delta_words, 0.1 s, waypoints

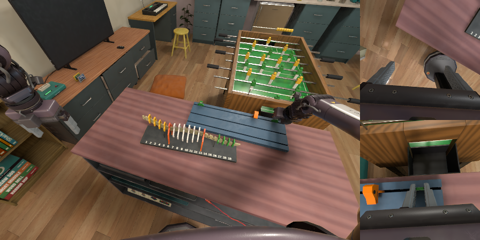R 533 622 535, 15 85 50, 96 0 -29, 17. L -411 411 294, 0 100 0, 99 0 11, 110. Base. Head -7 50. Camera 677, 0 77 64, 100 0 0

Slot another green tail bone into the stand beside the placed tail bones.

R right 0 tipaway 0 close 17 L right 0 tipaway 0 B500500500
